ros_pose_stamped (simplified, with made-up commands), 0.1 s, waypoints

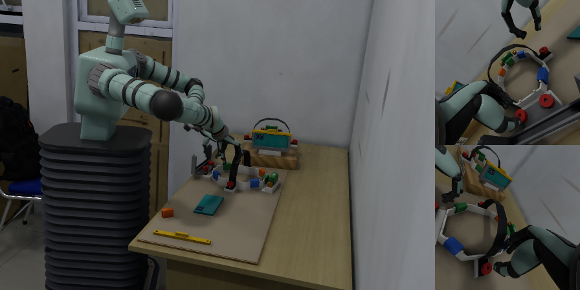R 506 -146 125, 1 0 -100, 91 40 1, 27, tips 13 19 104, 18 59 105, 3 59 105. L 439 25 85, 0 0 -100, -99 15 0, 27, tips 13 -19 104, 18 -59 105, 3 -59 105. Base. Camera 430 -1714 685, 2 95 -30, 100 0 6
right_pose: {position: {x: 0.5057, y: -0.1462, z: 0.1253}, orientation: {x: 0.546, y: 0.838, z: 0.002, w: 0.002}}
right_gripper: {position: 0.0274}
right_thumb: {thumb_x: 0.0130, thumb_y: 0.0192, thumb_z: 0.1045}
right_index: {index_x: 0.0176, index_y: 0.0591, index_z: 0.1052}
right_middle: {middle_x: 0.0034, middle_y: 0.0593, middle_z: 0.1052}
left_pose: {position: {x: 0.4385, y: 0.0249, z: 0.0852}, orientation: {x: -0.652, y: 0.758, z: -0.001, w: 0.002}}
left_gripper: {position: 0.0271}
left_thumb: {thumb_x: 0.0127, thumb_y: -0.0194, thumb_z: 0.1044}
left_index: {index_x: 0.0179, index_y: -0.0594, index_z: 0.1053}
left_middle: {middle_x: 0.0032, middle_y: -0.0587, middle_z: 0.1051}
base: {forward: 0.0000, left: 0.0000, turn_left: 0.000}

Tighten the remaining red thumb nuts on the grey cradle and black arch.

right_pose: {position: {x: 0.5058, y: -0.1562, z: 0.1053}, orientation: {x: 0.610, y: 0.792, z: 0.000, w: 0.004}}
right_gripper: {position: 0.0282}
right_thumb: {thumb_x: 0.0130, thumb_y: 0.0194, thumb_z: 0.1039}
right_index: {index_x: 0.0176, index_y: 0.0589, index_z: 0.1052}
right_middle: {middle_x: 0.0034, middle_y: 0.0592, middle_z: 0.1052}
left_pose: {position: {x: 0.4365, y: 0.0249, z: 0.0752}, orientation: {x: -0.652, y: 0.758, z: 0.000, w: 0.001}}
left_gripper: {position: 0.0273}
left_thumb: {thumb_x: 0.0135, thumb_y: -0.0186, thumb_z: 0.1043}
left_index: {index_x: 0.0183, index_y: -0.0594, index_z: 0.1056}
left_middle: {middle_x: 0.0033, middle_y: -0.0572, middle_z: 0.1044}
base: {forward: -0.0001, left: 0.0007, turn_left: 0.000}
